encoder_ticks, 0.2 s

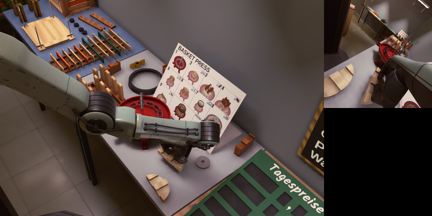R joints 10 38 40 29 -102 -131, 595 -2 55, 0 3 -100, -51 86 3, 7, tips 22 37 129, 24 73 131, 8 54 76, -13 51 68. Torso joints 827. Base. Camera 371 -740 1103, 17 68 -72, 97 -23 0
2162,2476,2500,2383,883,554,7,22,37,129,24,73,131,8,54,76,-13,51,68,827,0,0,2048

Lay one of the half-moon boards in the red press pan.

2145,2461,2585,2402,832,612,0,23,44,126,25,66,128,8,54,76,-13,50,68,827,0,0,2048
